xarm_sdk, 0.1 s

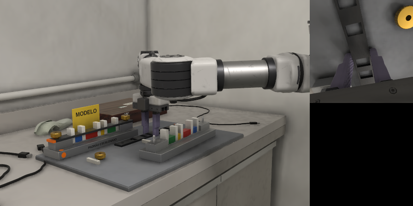R 767 68 24, 1 0 -100, -99 -12 -1, 30. Camera -52 834 317, 71 -68 -18, -69 -72 -2
arm.set_servo_cartesian([766.8, 67.8, 24.1, -179.6, -0.2, -82.8])
arm.set_gripper_position(230)

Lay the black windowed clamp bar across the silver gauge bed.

arm.set_servo_cartesian([763.9, 68.4, 35.6, -179.5, -0.3, -82.8])
arm.set_gripper_position(154)
